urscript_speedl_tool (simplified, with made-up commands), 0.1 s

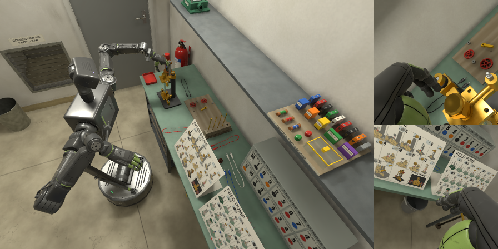R -252 908 437, -1 100 0, 100 0 -7, 96, tips 15 -12 123, 21 106 124, 4 106 125, -13 107 122, -28 104 102. L -148 973 1264, 9 100 3, -98 9 -19, 50, tips 15 -15 124, 23 -80 126, 6 -80 125, -10 -40 66, -21 -39 59. Base. Camera 2114, 3 80 60, 100 -4 0

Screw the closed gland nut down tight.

right: speedl(in_tool([-0.003, 0.000, 0.001, 0.00, 0.00, 0.00]), a=5)
right: rq_move(0)
right: set_thumb([0.000, 0.000, 0.000])
right: set_index([0.000, 0.000, 0.000])
right: set_middle([0.000, 0.000, 0.000])
right: set_ring([0.000, 0.000, 0.000])
right: set_little([0.000, 0.000, 0.000])
left: speedl(in_tool([0.019, -0.010, 0.005, -0.12, -0.03, -0.72]), a=5)
left: rq_move(114)
left: set_thumb([0.000, 0.000, 0.000])
left: set_index([0.000, 0.000, 0.000])
left: set_middle([0.000, 0.000, 0.000])
left: set_ring([0.000, 0.000, 0.000])
left: set_little([0.000, 0.000, 0.000])
set_base([0.000, 0.000, 0.00])
